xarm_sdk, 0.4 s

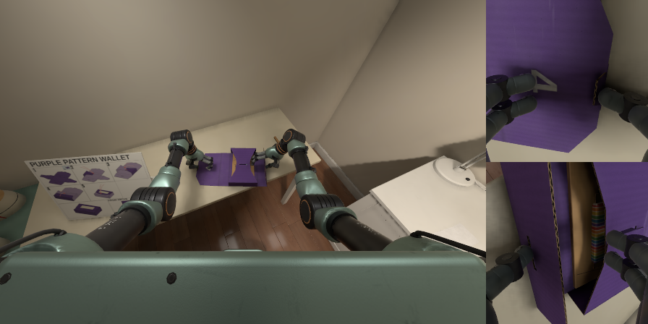R 573 -94 51, 2 50 -86, 3 86 50, 70, tips 0 -42 144, 12 46 146, -12 45 146. L 581 216 11, 0 -18 -98, 3 98 -18, 56, tips 0 37 134, 12 -36 135, -12 -36 135. Base. Head 0 57. Camera 123 -1 766, 54 0 -84, 0 -100 0
right.set_servo_cartesian([573.1, -94.4, 50.7, 149.7, 0.0, 178.2])
right.set_gripper_position(474)
right.move_thumb(0.0, -42.0, 143.7)
right.move_index(11.5, 45.5, 146.5)
right.move_middle(-11.5, 45.4, 146.5)
left.set_servo_cartesian([581.4, 215.8, 11.4, -169.4, 0.1, 178.2])
left.set_gripper_position(378)
left.move_thumb(0.0, 37.4, 133.8)
left.move_index(11.5, -35.7, 135.2)
left.move_middle(-11.5, -35.7, 135.2)
base.move(0.0, 0.0, 0.0)
head.move(-0.1, 56.9)

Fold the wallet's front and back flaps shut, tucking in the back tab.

right.set_servo_cartesian([573.3, -83.3, 64.3, 149.9, 0.1, 178.2])
right.set_gripper_position(477)
right.move_thumb(0.0, -42.0, 144.9)
right.move_index(11.5, 44.9, 146.7)
right.move_middle(-11.5, 44.8, 146.7)
left.set_servo_cartesian([581.6, 213.2, 10.1, -168.9, 0.1, 178.1])
left.set_gripper_position(277)
left.move_thumb(0.0, 32.5, 133.8)
left.move_index(11.5, -35.1, 134.5)
left.move_middle(-11.5, -35.1, 134.5)
base.move(0.0, -0.1, 0.0)
